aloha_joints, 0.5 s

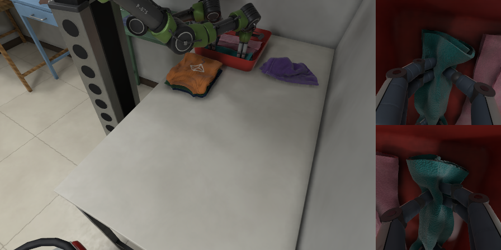R joints -50 37 58 28 -66 133, 465 309 36, 0 0 -100, 3 -100 0, 8, tips 0 -16 145, 12 9 147, -12 10 146. L joints 12 -23 132 -37 -91 -118, 317 337 37, 0 0 -100, 18 98 0, 9, tips 0 14 144, 12 -11 146, -12 -12 146. Torso joints 603. Base. Camera 509 -736 659, -20 62 -76, 95 30 0
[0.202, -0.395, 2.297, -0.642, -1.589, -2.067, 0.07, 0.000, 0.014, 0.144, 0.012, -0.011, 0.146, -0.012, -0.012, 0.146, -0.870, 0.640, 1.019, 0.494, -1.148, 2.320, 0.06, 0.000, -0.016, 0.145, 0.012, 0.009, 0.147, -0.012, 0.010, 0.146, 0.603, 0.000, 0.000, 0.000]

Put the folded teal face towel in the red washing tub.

[0.202, -0.396, 2.296, -0.642, -1.588, -2.064, 0.33, 0.000, 0.035, 0.145, 0.012, -0.034, 0.146, -0.012, -0.034, 0.146, -0.870, 0.640, 1.017, 0.494, -1.146, 2.318, 0.32, 0.000, -0.035, 0.146, 0.012, 0.032, 0.147, -0.012, 0.034, 0.147, 0.604, 0.000, 0.000, 0.001]
